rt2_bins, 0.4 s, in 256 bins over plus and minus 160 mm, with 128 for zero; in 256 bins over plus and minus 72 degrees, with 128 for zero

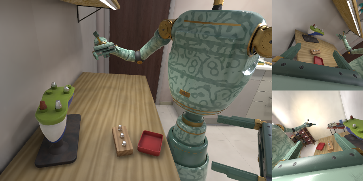R 390 -334 321, 28 96 -7, 92 -28 -27, 110. L 458 301 265, 39 -91 -15, -81 -42 40, 110. Base. Camera 790 389 497, -59 -70 -41, -79 61 8

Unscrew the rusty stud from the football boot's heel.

0 128 128 128 128 128 128 0 128 128 128 128 128 128 0 165 117 140
